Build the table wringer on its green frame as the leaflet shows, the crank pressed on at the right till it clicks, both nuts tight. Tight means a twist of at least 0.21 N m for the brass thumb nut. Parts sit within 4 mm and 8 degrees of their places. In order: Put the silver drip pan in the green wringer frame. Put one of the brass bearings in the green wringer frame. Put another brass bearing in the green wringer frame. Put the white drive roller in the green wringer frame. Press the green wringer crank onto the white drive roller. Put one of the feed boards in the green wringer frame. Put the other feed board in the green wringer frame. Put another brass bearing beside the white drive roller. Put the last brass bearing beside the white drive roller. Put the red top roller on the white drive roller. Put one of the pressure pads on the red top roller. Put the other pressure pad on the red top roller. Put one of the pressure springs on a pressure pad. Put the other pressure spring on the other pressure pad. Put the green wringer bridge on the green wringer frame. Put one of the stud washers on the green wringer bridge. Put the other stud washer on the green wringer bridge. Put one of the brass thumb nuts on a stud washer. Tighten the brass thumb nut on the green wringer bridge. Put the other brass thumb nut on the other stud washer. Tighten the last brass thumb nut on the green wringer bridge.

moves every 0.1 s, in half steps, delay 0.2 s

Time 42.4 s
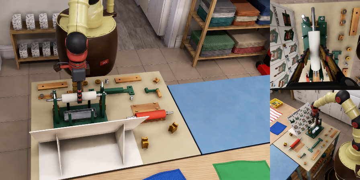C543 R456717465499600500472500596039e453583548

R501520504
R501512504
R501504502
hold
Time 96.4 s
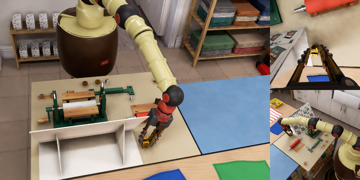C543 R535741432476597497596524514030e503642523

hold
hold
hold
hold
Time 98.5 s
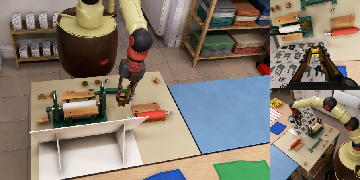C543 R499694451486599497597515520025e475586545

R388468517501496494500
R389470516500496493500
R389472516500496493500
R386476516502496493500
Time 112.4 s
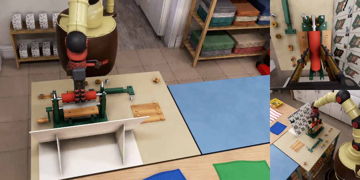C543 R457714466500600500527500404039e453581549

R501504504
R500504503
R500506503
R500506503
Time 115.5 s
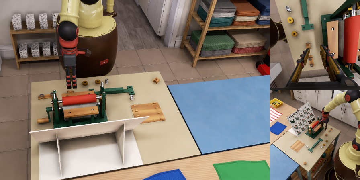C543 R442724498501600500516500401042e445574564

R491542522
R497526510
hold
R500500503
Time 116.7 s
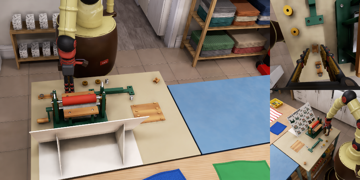C543 R438743505500600501514501401042e443583555

hold
hold
hold
R500498503
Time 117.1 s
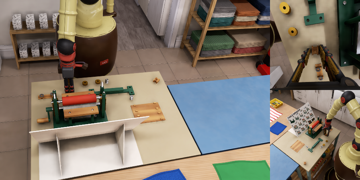C543 R438746505501600500514500401029e443584554

hold
hold
R501470502498506501500
R499440496498512501500
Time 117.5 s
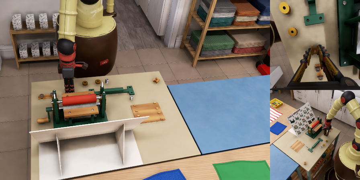C543 R438746505501600500514500401025e443584554

R497414480500528500500
R495406466502542499500
R493406450502554499500
R493412445500558500500
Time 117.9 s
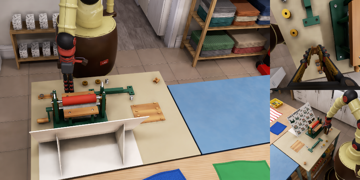C543 R438733502501600499500499400025e443577561

R492418443500560500500
R492422443500560500500
R491426444500560500500
R492430443500560500500
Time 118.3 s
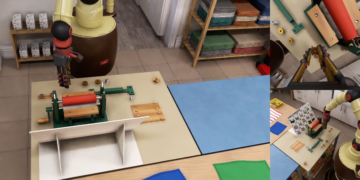C543 R436716490501600499459499409025e443572564

R493430440500560500500
R492430436500560500500
R491430429500560500500
R490436424499556498500
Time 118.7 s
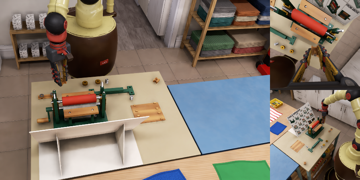C543 R434702477500600499424500435025e443571562

R488458428497546500500
R491486442498534501500
R495516466498520501500
R500536490497510500500
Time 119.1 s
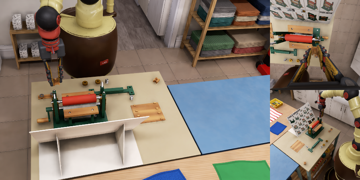C543 R432691462500600499406500467025e442575555

R501538504
R500528507
R500518503500500500500
R501516502
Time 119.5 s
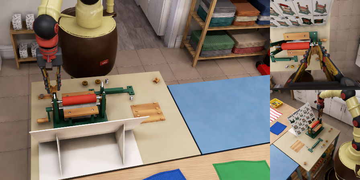C543 R431698459500600498404500474025e442578552

hold
hold
hold
hold
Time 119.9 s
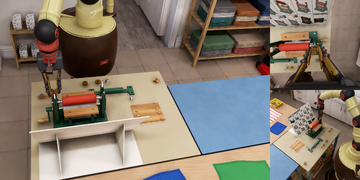C543 R432702459500600499404500474025e442579550

hold
R500500503
R500504503
R501506504497498500500
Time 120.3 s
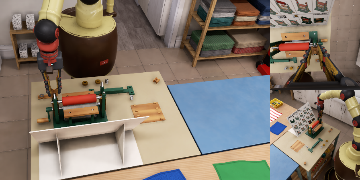C543 R432701459500600499404500474025e442579550

R501506504
R499504506
R499506506
R500506503
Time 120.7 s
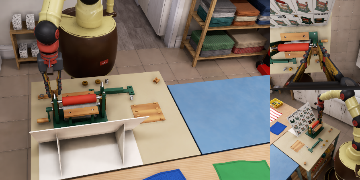C543 R432703459500600497404500473025e441579550

R500508503
R501508504
hold
hold
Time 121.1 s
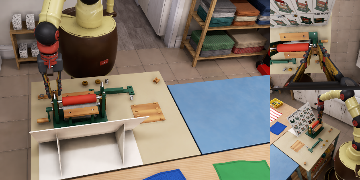C543 R431705459500600497404500473025e441580549

hold
hold
hold
R499514506
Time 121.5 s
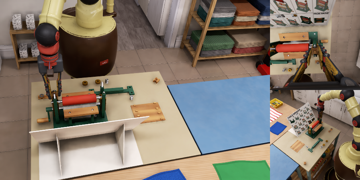C543 R432705459500600497404500473025e441580550

R499532506
R499538506
R499528506
R499512506
R499502506501500502514
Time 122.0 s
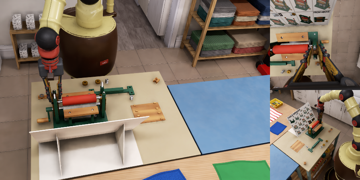C543 R431712459501600497404500473025e441583547

R499498506501500502506
hold
hold
hold
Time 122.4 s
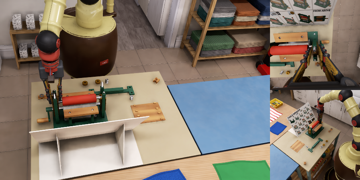C543 R431713459500600498404499473028e441583546

hold
hold
R501496502
hold
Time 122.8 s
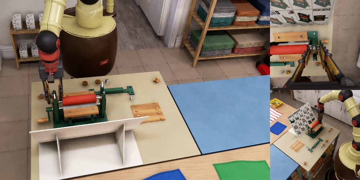C543 R431713459500600498404499473031e441583546

hold
hold
R501468504500500500511
R500440507500498500500
R503412520499488498500
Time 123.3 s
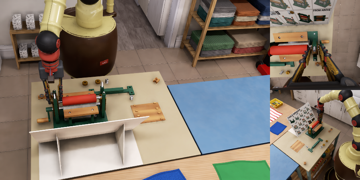C543 R431713459500600498404499473031e441583547

R510406540502478499500
R528410557502470499500
R546426568504466499500
R562448576504462499500
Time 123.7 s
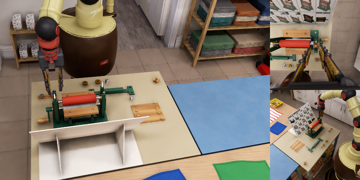C543 R433696464501600498407500463039e443573558

R574466577503460498500
R580482580503458498500
R582492578503456498500
R584502577505454496500
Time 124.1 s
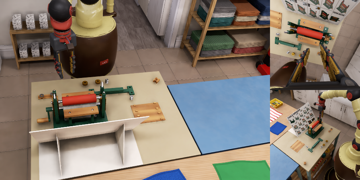C543 R446686479501600500421501439042e449565572

R587510575505454496500
R588516574504452495500
R587520572504450495500
R586524570504450495500
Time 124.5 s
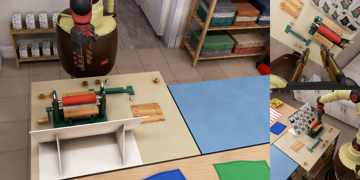C543 R464688494502600502444503417042e454562581

R588528569504450495500
R588532566502450493500
R587534565501448492500
R587536565503448490500
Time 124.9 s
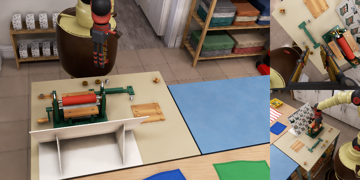C543 R482693508503600505477506403042e459562586

R585538563504450492500
R586540560501450492500
R587542559501450492500
R586544558501452492500
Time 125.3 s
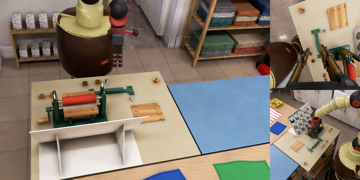C543 R500701520505600508514507401042e465564586

R585546556501454492500
R585548553500454490500
R585550553500456490500
R585554549500458490500
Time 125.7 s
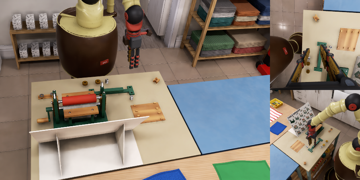C543 R519711532506599510547506412042e474567584

R585556546501460492500
R585560539501462492500
R581562534500466490500
R570562522500472490500
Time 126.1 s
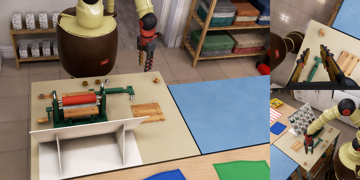C543 R537722541507599513571504430042e487575580

R557554509501478492500
R536540498501486494500
R517524492499492496500
R505510494499496496500
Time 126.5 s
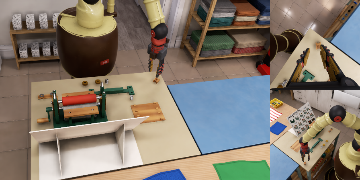C543 R551735545508599515583501445042e498583576

hold
hold
hold
hold
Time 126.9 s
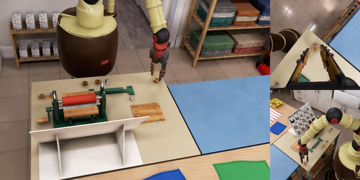C543 R553737544510598515585500447042e499585575

hold
R496498498
R495498496
hold
R497496500
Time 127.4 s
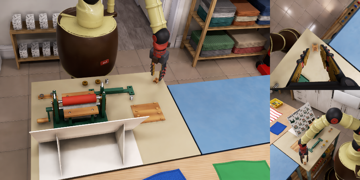C543 R552738543510598515585499447042e499585575

hold
R498498501
R498510501
R500524503
R501528504
R501524504500502500474
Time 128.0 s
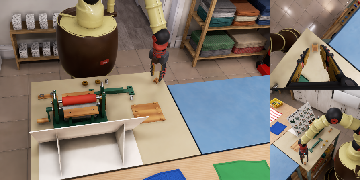C543 R552739543510598515585499447042e500587574

R499516506
R496512505500500500500
R497504502
hold
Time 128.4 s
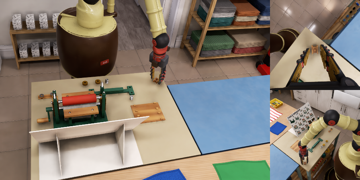C543 R553744544510598515584500446042e502589572

hold
hold
hold
hold
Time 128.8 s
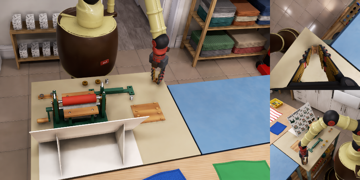C543 R553745544509598515585500447025e503590572

hold
hold
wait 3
R494470499500498500500
R490442493500496500500
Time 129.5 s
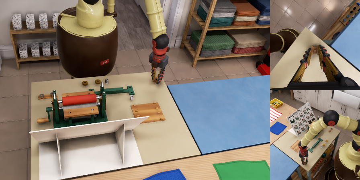C543 R553745544509598515585500447025e503590572

R472422473500492500500
R452422456501486502500
R441426439503482500500
R436432433504480502500
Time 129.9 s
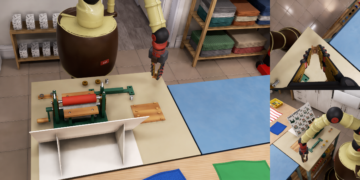C543 R548732540509598515588500452025e495582575

R435436431502478503500
R434438432502476503500
R432440431501474502500
R431442429501474502500
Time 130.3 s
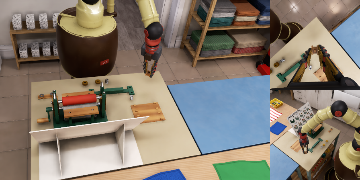C543 R535719526506598518594501466025e485577572

R428444429504472502500
R427446427504472502500
R429450426504472502500
R429450426503474500500
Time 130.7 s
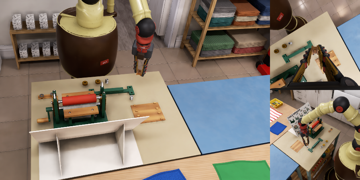C543 R521707511502598521599502484025e478575568

R427452427503474500500
R426454426504474502500
R426456426504474502500
R428460424503476500500
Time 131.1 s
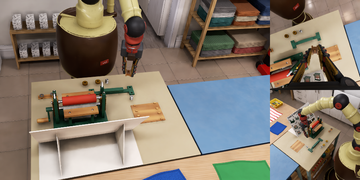C543 R506698496498597524600502503025e473575562

R426464423503478500500
R426470426503480500500
R430484430503482500500
R440500440503486500500
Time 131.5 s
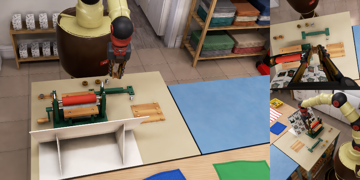C543 R491691480494596526598501519025e468579553

R462522463501492502500
R485538486
R500538503498498501500
R502530506
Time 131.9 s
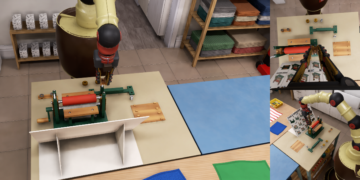C543 R482695471492596528597500525025e466584545

R501522504
R500518503
hold
hold
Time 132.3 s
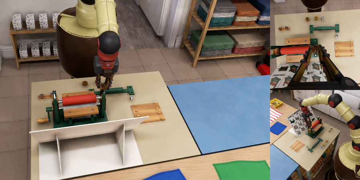C543 R482701471492596528597501526025e466586544

hold
hold
hold
hold
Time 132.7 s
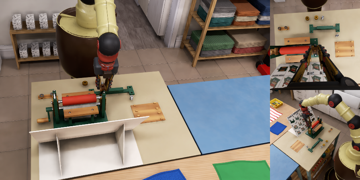C543 R482701471492596527597501526025e466586544

R502498503
hold
hold
R501496504
hold
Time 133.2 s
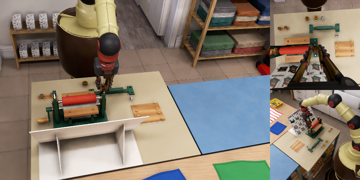C543 R482701471492596527597501526025e467587544

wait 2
R501500504500498500500
R502504503
R501506504
R500506503
R500506503499500498500
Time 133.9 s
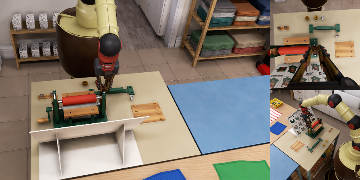C543 R483702471492596528596501526025e467587543

R500506503
R501506504
R501506504
hold
